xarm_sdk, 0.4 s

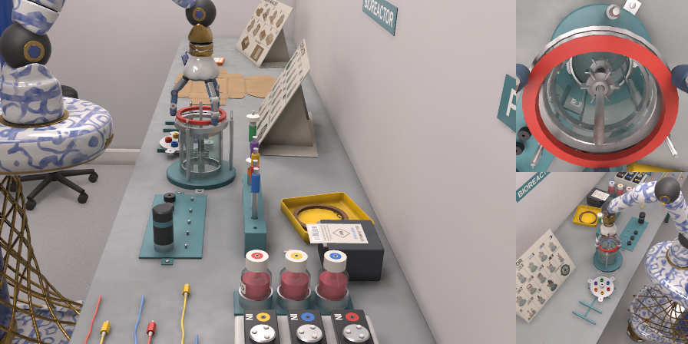R 444 139 182, 0 0 -100, 99 12 0, 125, tips 0 -72 147, 60 34 147, -61 35 147. Base. Camera 705 -1297 668, -7 91 -41, 100 9 3
arm.set_servo_cartesian([443.8, 139.3, 181.9, 180.0, 0.1, 97.0])
arm.set_gripper_position(751)
arm.move_thumb(0.0, -72.3, 147.3)
arm.move_index(60.4, 34.2, 147.2)
arm.move_middle(-61.3, 34.8, 147.2)
base.move(0.0, 0.0, 0.0)

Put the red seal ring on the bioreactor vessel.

arm.set_servo_cartesian([442.2, 139.7, 175.8, 179.9, 0.1, 97.1])
arm.set_gripper_position(661)
arm.move_thumb(0.0, -65.1, 148.7)
arm.move_index(49.6, 28.6, 148.8)
arm.move_middle(-51.2, 29.6, 148.8)
base.move(0.2, 0.0, 0.0)
